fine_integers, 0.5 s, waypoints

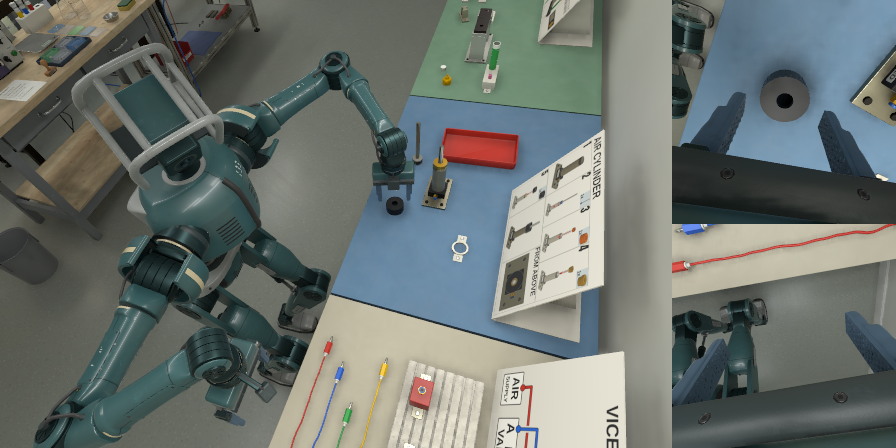R 303 -373 1045, 0 0 -100, 0 -100 0, 110. L 451 251 920, 0 0 -100, 98 22 0, 70. Base. Camera 630 -493 1844, -28 53 -80, 95 29 -14
30341,-37255,104513,31413,2,-1,11000,45062,25088,91995,19622,24499,4,7031,0,0,0

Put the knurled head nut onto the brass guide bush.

30338,-37254,104509,31413,2,-4,11000,45049,25109,89137,19621,24491,7,6396,2,8,0
